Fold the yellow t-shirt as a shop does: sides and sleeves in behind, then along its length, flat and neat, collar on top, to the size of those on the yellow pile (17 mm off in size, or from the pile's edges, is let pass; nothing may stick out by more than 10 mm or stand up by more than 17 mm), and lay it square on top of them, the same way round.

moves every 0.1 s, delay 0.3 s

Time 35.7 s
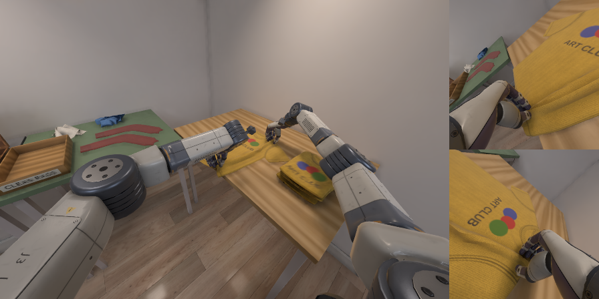C536 R569612427500600500441500581021t515529625i521564626m504566625r488563622l472566609e588572328 L497608373500600500561500421000t515463625i522448626m505448625r487453622l472451609e450557298 E479536

Rt500505500i500493500m500495500r500494500l500494500
Rt500507499i500493499m500494499r500494500l500494500
Rt500507499i500492499m500494500r500494500l500494500
Rt500507500i500493499m500495500r500494500l500494500
Rt500503499i499498499m500494499
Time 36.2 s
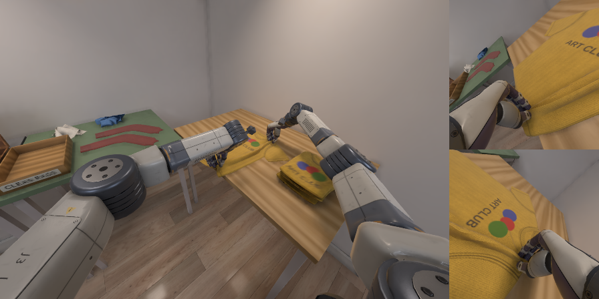C536 R569612427500600500441500581005t515536625i521556626m504557626r488555622l472557609e588572328 L497608373500600500561500421000t515463625i522448626m505448625r487453622l472451609e450557298 E479536

R501505500t500506498i499495498m500497499
R501505500t502522491i498487495m501493496
Rt504536484i498481492m501490495
Rt506544477i497477489m501488493
hold
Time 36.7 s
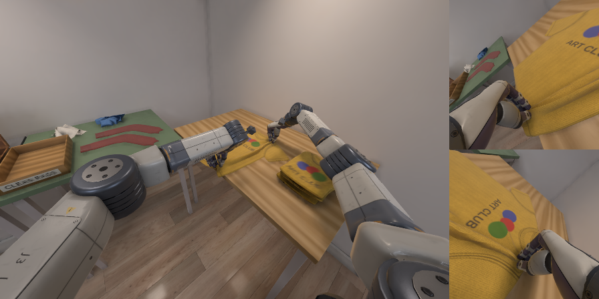C536 R569612427500600500441499581001t514536626i521551626m504553626r488547622l472549610e588572328 L497608373500600500561500421000t515463625i522448626m505448625r487453622l472451609e450557298 E479536

Rm501488494
hold
hold
R501505501
hold
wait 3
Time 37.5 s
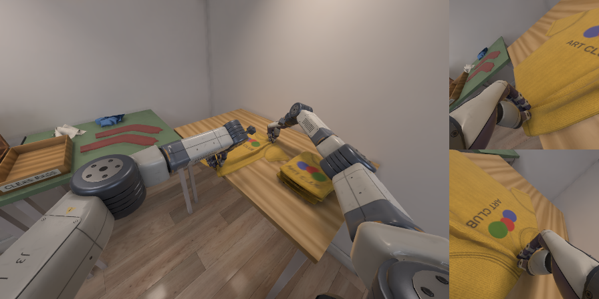C536 R569612427500600500441500581000t515539625i522551626m506552626r488547622l472549609e588572328 L497608373500600500561500421000t515463625i522448626m505448625r487453622l472451609e450557298 E479536

hold
hold
hold
hold
hold
